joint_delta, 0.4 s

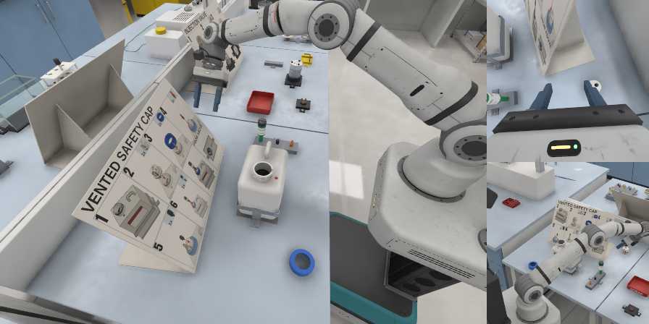R joints 7 62 50 37 81 66, 763 48 118, -9 60 -79, 99 13 -2, 63. Torso joints 455. Base. Camera 344 571 582, 30 -58 -76, -89 -46 0

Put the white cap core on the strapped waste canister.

R518557475626357610500 B500500500
